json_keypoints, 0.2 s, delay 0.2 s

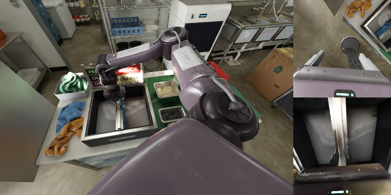R 506 -226 167, 0 0 -100, -60 -80 0, 20. L 365 252 535, 0 0 -100, 0 -100 0, 110. Base. Head -47 52. Camera 108 -55 729, 42 -45 -79, -73 -68 0
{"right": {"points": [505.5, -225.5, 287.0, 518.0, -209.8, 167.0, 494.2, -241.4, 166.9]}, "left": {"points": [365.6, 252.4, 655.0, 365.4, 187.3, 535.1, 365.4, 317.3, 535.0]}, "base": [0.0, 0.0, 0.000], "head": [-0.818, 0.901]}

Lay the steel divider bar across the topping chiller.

{"right": {"points": [506.3, -226.3, 279.4, 512.2, -218.8, 159.3, 500.2, -234.8, 159.4]}, "left": {"points": [365.7, 252.1, 655.0, 365.4, 187.0, 535.1, 365.4, 317.0, 535.0]}, "base": [-0.1, -0.2, 0.000]}
